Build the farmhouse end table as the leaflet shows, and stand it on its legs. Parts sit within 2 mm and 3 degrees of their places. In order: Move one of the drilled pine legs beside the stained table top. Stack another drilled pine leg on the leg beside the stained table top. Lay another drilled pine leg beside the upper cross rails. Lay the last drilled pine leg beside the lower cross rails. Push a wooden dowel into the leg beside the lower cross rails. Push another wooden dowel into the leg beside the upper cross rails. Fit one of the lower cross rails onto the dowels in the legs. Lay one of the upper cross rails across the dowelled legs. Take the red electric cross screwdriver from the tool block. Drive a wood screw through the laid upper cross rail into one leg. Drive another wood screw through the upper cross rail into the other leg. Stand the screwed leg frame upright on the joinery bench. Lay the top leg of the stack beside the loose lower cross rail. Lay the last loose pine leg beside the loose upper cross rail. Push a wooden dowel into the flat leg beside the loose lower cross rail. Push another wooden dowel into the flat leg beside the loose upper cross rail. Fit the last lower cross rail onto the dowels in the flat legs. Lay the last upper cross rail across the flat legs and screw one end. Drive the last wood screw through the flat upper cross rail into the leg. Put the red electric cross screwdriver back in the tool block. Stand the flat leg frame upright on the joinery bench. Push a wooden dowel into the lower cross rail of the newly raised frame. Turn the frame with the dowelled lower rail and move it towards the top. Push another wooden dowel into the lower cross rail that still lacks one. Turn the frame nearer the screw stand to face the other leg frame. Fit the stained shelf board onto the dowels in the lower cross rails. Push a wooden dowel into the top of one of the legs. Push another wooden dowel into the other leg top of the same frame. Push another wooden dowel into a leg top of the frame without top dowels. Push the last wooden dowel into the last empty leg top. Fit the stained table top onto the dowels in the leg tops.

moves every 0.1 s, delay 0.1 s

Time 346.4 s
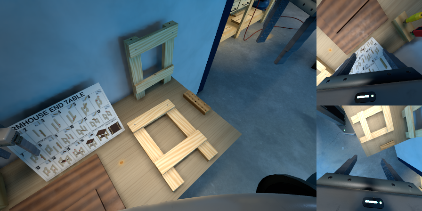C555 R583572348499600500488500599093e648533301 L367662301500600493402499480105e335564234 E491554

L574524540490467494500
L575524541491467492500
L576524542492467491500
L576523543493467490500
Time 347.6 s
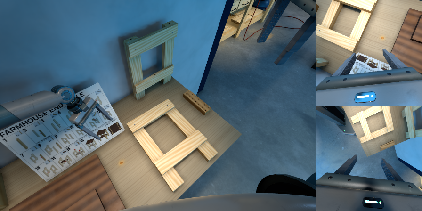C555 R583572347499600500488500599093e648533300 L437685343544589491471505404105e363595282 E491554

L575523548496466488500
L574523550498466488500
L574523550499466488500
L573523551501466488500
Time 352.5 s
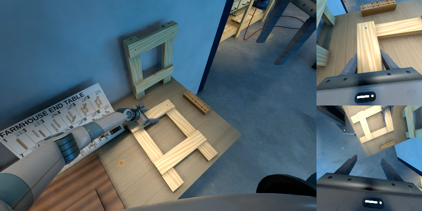C555 R582572347499600500488500599093e648533300 L493720383556571543559501420077e414629292 E491554

L491441512513500509500e473499490
L489430512515500510500e479512478
L488427513516500510500e490520472
L487427514516500510500e499522472
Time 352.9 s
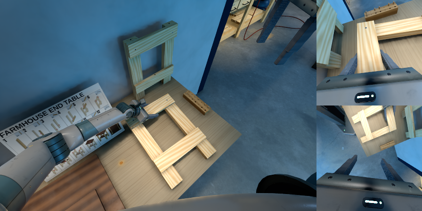C555 R582572347499600500488500599093e648533300 L492704386549571551559517421077e407631287 E491554

L486429515516500510500e508522475
L486429515516500510500e516523477
L486429515517500510500e523523478
L486430514517499510500e530522480
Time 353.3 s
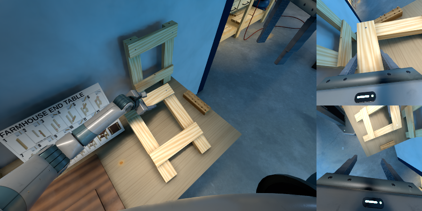C555 R582572347499600500488500599093e648533300 L488683391541567562554537425077e410637279 E491554

L487431514517499510500e530518485
L488432513518499510500e521510493
L494432507518499511500e513505498
L501433498519500512500e508503498
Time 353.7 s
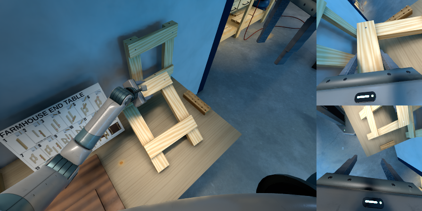C555 R582572347499600500488500599093e648533300 L484663396532559574548557433077e417642276 E491554

L511438484518500511500e509506494
L520445471517501511500e512509488
L526451462516501510500e516512484
L530456458515501510500e519513482
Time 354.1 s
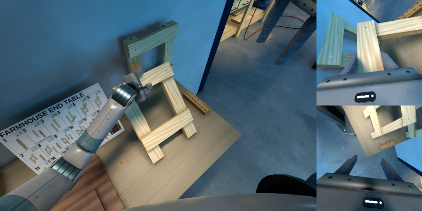C555 R582572347499600500488500599093e648533300 L487645391524548584540574446077e422645272 E491554

L531460456515501509500e521513481
L532464455515502509500e522513480
L534467453515502509500e524513478
L535468452515502510500e525512477
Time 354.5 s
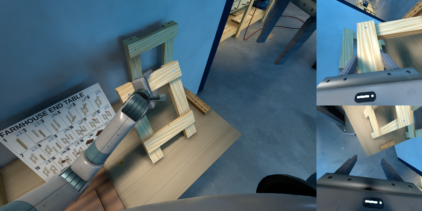C555 R582572347499600500488500599093e647533300 L497634379519537591531586459077e429649266 E491554

L531469458515501510500e521509482
L524469467514501509500
L513471481512501508500
L505473492510501507500
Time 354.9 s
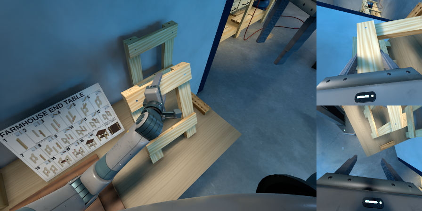C555 R582572347499600500488500599093e647533300 L506625367516523596519595474077e434652260 E491554

L498478500507501505500
L495481503508501505500
L493485506510500505500e489497506
L493489506509500506500e487497506
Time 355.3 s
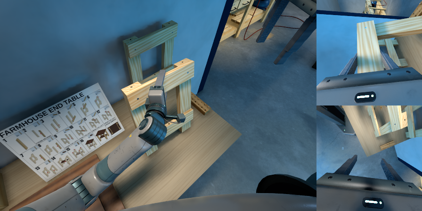C555 R582572347499600500488500599093e647533300 L506619367515513598512598485077e432652260 E491554

L492493507507500508500e486496508
L492492507508500508500e487496507
L494492506510500506500e489498503
L495495503508500504500
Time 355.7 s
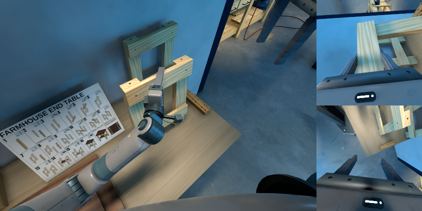C555 R582572347499600500488500599093e647533300 L504617370515504599504600495077e428651261 E491554

hold
hold
hold
hold
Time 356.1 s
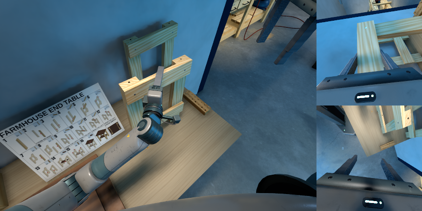C555 R582572347499600500488500599093e647533300 L503617370515502599501600498077e427650262 E491554

hold
hold
L499492499
hold
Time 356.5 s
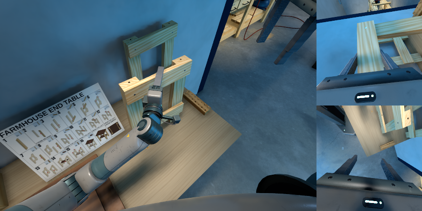C555 R582572347499600500488500599093e647533300 L503617370515502599501600497077e427651262 E491554

hold
hold
hold
hold
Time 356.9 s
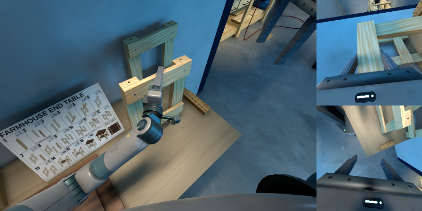C555 R582572347499600500488500599093e647533300 L503617370515502599501600497077e427650262 E491554

hold
hold
hold
hold
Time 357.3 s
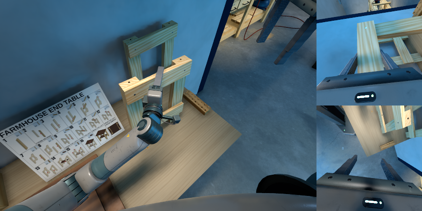C555 R582572347499600500488500599093e647533300 L503617370515503599501600497077e427650262 E491554

hold
hold
hold
hold
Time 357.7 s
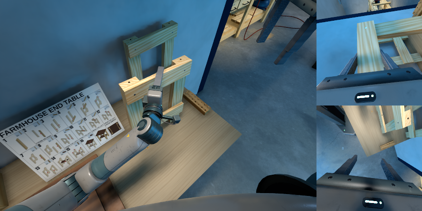C555 R582572347499600500488500599093e647533300 L503617370515503599501600497077e427650262 E491554

hold
hold
hold
hold
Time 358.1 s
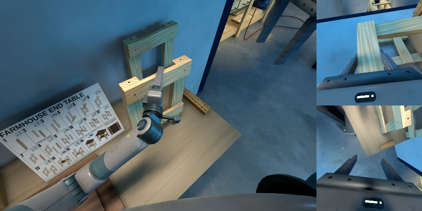C555 R582572347499600500488500599093e647533300 L503617370515503599500600497077e427650262 E491554

hold
hold
hold
hold
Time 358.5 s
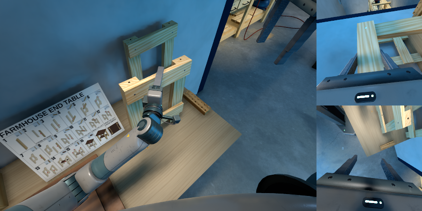C555 R582572347499600500488500599093e647533300 L503617370515503599500600497077e427650262 E491554

hold
hold
hold
hold
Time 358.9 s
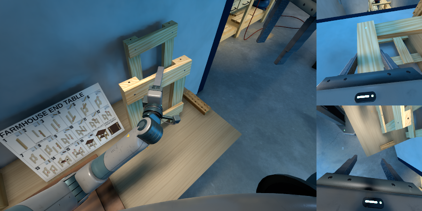C555 R582572347499600500488500599093e647533300 L503617370515503599500600497077e427650262 E491554

hold
hold
hold
hold
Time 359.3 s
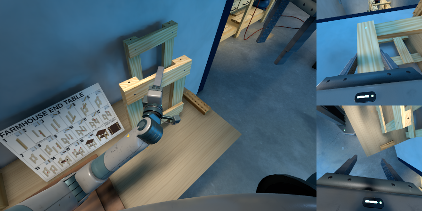C555 R582572347499600500488500599093e647533300 L503617370515503599500600497077e427650262 E491554

hold
hold
L500492499503500500500
L499493500
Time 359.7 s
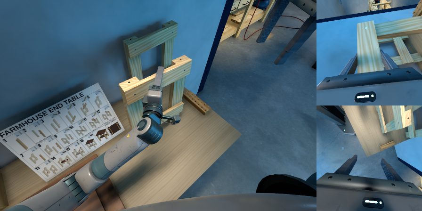C555 R582572347499600500488500599093e647533300 L503617370515503599500600497077e427650262 E491554

hold
hold
hold
hold
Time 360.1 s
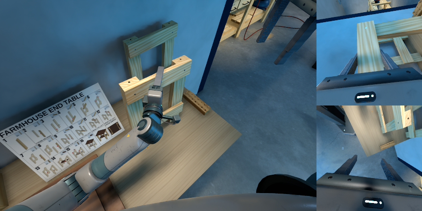C555 R582572347499600500488500599093e647533300 L503617370515503599500600497077e427650262 E491554

hold
hold
hold
hold
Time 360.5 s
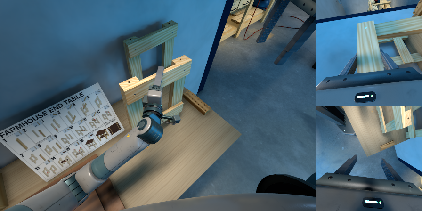C555 R582572347499600500488500599093e647533300 L503617370515503599500600497077e427650262 E491554

hold
hold
hold
hold
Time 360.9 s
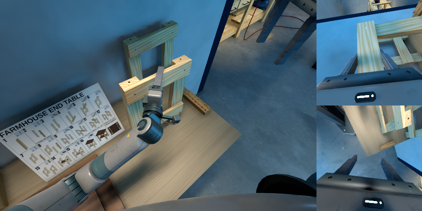C555 R582572347499600500488500599093e647533300 L503617370515503599500600497077e427650262 E491554

hold
hold
hold
hold
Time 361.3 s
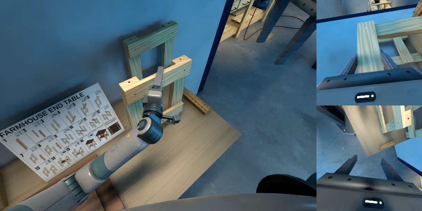C555 R582572347499600500488500599093e647533300 L503617370515503599500600497077e427650262 E491554

hold
hold
hold
hold
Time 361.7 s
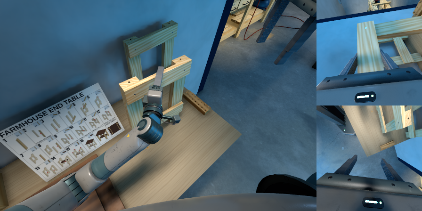C555 R582572347499600500488500599093e647533300 L503617370515503599500600497077e427650262 E491554

hold
hold
hold
hold
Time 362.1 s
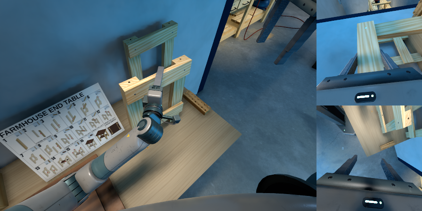C555 R582572347499600500488500599093e647533300 L503617370515503599500600497077e427650262 E491554

hold
hold
hold
hold
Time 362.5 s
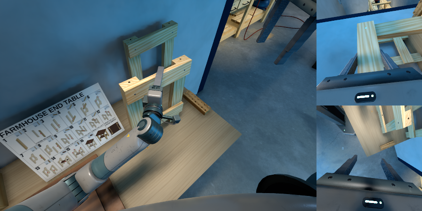C555 R582572347499600500488500599093e647533300 L503617370515503599500600497077e427650262 E491554

hold
hold
hold
hold
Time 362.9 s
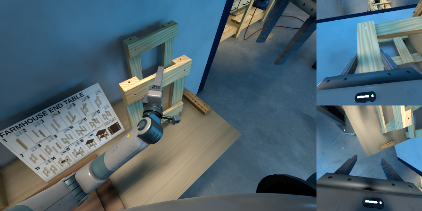C555 R582572347499600500488500599093e647533300 L503617370515503599500600497077e427650262 E491554

hold
hold
hold
hold
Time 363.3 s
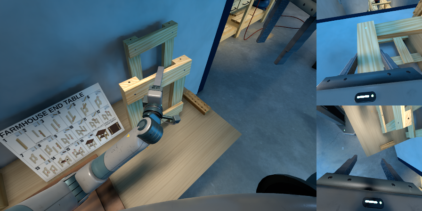C555 R582572347499600500488500599093e647533300 L503617370515503599500600497077e427650262 E491554

hold
hold
hold
hold
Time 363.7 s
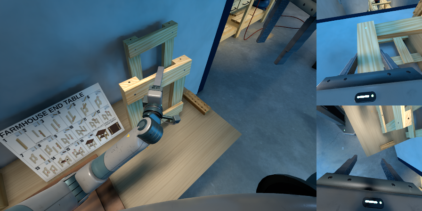C555 R582572347499600500488500599093e647533300 L503617370515503599500600497077e427650262 E491554

hold
hold
hold
hold
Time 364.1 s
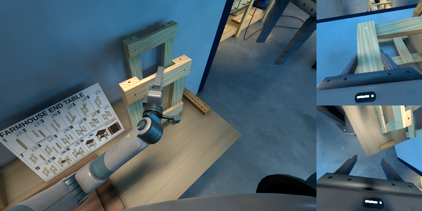C555 R582572347499600500488500599093e647533300 L503617370515503599500600497077e427650262 E491554

hold
hold
hold
hold
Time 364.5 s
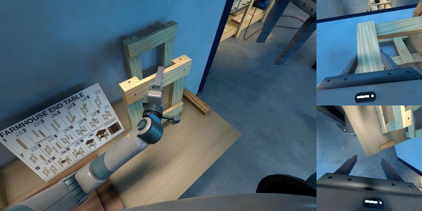C555 R582572347499600500488500599093e647533300 L503617370515503599500600497077e427650262 E491554

hold
hold
hold
hold
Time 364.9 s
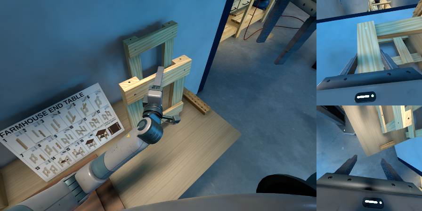C555 R582572347499600500488500599093e647533300 L503617370515503599500600497077e427650262 E491554

hold
hold
hold
hold
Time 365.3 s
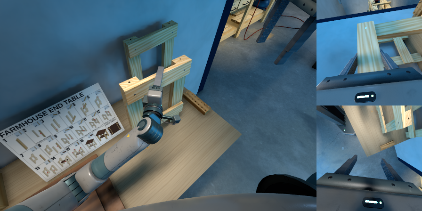C555 R582572347499600500488500599093e647533300 L503617370515503599500600497077e427650262 E491554

hold
hold
hold
hold
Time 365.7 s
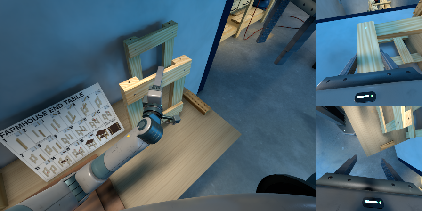C555 R582572347499600500488500599093e647533300 L503617370515503599500600497077e427650262 E491554

hold
hold
hold
hold
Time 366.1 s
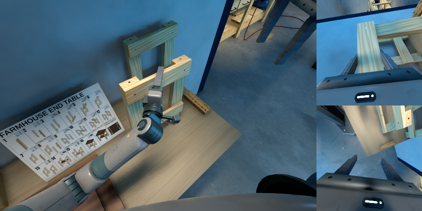C555 R582572347499600500488500599093e647533300 L503617370515503599500600497077e427650262 E491554

hold
hold
hold
hold
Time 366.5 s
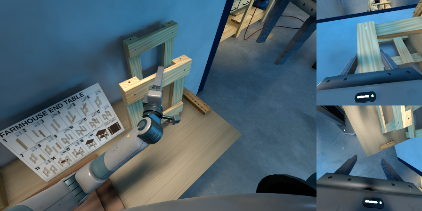C555 R582572347499600500488500599093e647533300 L503617370515503599500600497077e427650262 E491554

hold
hold
hold
hold
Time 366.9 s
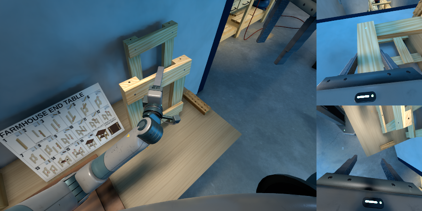C555 R582572347499600500488500599093e647533300 L503617370515503599500600497077e427650262 E491554

hold
hold
hold
hold
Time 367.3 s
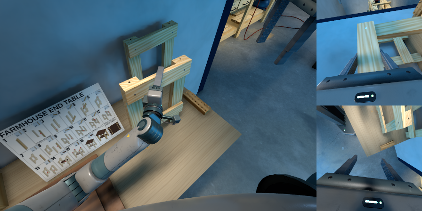C555 R582572347499600500488500599093e647533300 L503617370515503599500600497077e427650262 E491554

hold
hold
hold
hold
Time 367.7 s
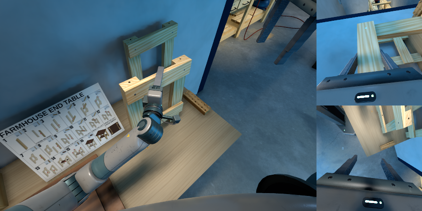C555 R582572347499600500488500599093e647533300 L503617370515503599500600497077e427650262 E491554

hold
hold
hold
hold
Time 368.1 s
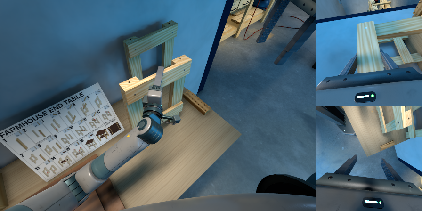C555 R582572347499600500488500599093e647533300 L503617370515503599500600497077e427650262 E491554

hold
hold
hold
hold
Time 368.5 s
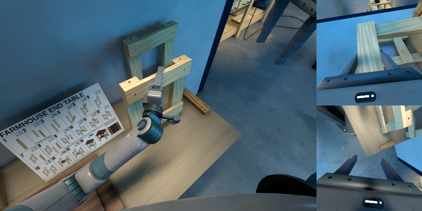C555 R582572347499600500488500599093e647533300 L503617370515503599500600497077e427650262 E491554

hold
hold
hold
hold
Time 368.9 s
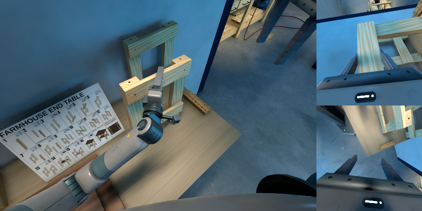C555 R582572347499600500488500599093e647533300 L503617370515503599500600497077e427650262 E491554

hold
hold
hold
hold
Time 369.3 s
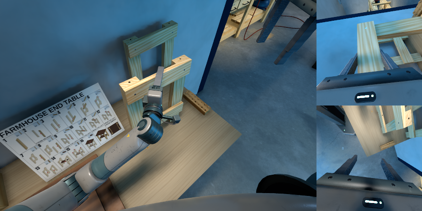C555 R582572347499600500488500599093e647533300 L503617370515503599500600497077e427650262 E491554

hold
hold
hold
hold
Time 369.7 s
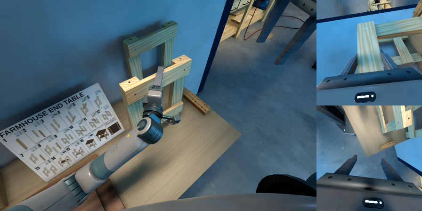C555 R582572347499600500488500599093e647533300 L503617370515503599500600496077e427650262 E491554

hold
hold
hold
hold
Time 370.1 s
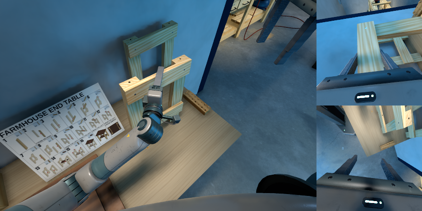C555 R582572347499600500488500599093e647533300 L503617370515504599500600496077e427650262 E491554

hold
hold
hold
hold
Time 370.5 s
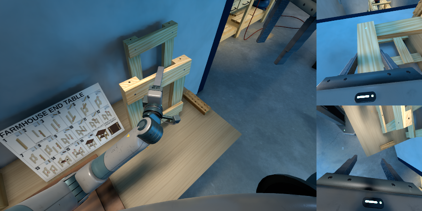C555 R582572347499600500488500599093e647533300 L503618370515504599500600496077e427650262 E491554

hold
hold
hold
hold
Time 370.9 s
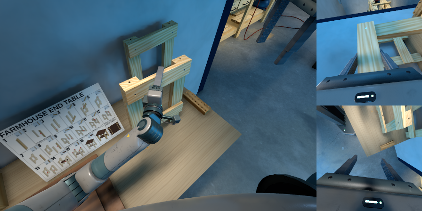C555 R582572347499600500488500599093e647533300 L503618370515504599500600496077e427650262 E491554

hold
hold
hold
hold
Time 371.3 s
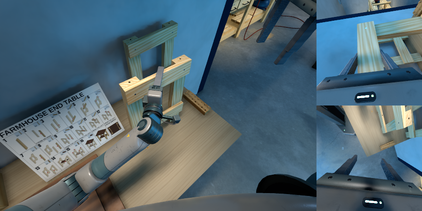C555 R582572347499600500488500599093e647533300 L503618370515504599500600496077e427650262 E491554

hold
hold
hold
hold
